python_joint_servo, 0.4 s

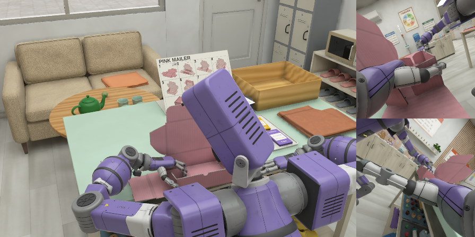R joints 124 98 -104 111 148 -60 -92, 372 -301 793, 9 37 -92, 20 90 38, 96, tips 122 1 31, 27 141 99, 5 150 106, -17 142 100. L joints 107 49 -75 92 136 -62 -61, 491 69 823, -21 -42 -88, -4 91 -42, 32, tips 101 -35 83, 21 -80 126, 1 -84 124, -13 -91 127. Torso joints 256. Base. Camera -485 450 1679, 81 -32 -48, -37 -93 -1
right.servo_j([2.156, 1.719, -1.820, 1.935, 2.579, -1.046, -1.610])
right.gripper.move(0.096)
right.move_thumb(0.122, 0.001, 0.031)
right.move_index(0.027, 0.141, 0.099)
right.move_middle(0.005, 0.150, 0.106)
right.move_ring(-0.017, 0.142, 0.100)
left.servo_j([1.867, 0.864, -1.314, 1.608, 2.379, -1.084, -1.058])
left.gripper.move(0.032)
left.move_thumb(0.101, -0.035, 0.083)
left.move_index(0.021, -0.080, 0.126)
left.move_middle(0.001, -0.084, 0.124)
left.move_ring(-0.013, -0.091, 0.127)
torso.move(0.256)
base.move(0.000, 0.000, 0.000)

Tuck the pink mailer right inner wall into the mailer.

right.servo_j([2.153, 1.649, -1.685, 2.138, 2.349, -0.924, -1.225])
right.move_thumb(0.122, 0.001, 0.032)
right.move_index(0.027, 0.141, 0.100)
right.move_middle(0.003, 0.155, 0.099)
right.move_ring(-0.017, 0.143, 0.100)
left.servo_j([1.869, 0.839, -1.347, 1.573, 2.355, -1.099, -1.025])
left.gripper.move(0.017)
left.move_thumb(0.100, -0.039, 0.084)
left.move_index(0.021, -0.081, 0.125)
left.move_middle(0.000, -0.074, 0.123)
left.move_ring(-0.014, -0.084, 0.128)
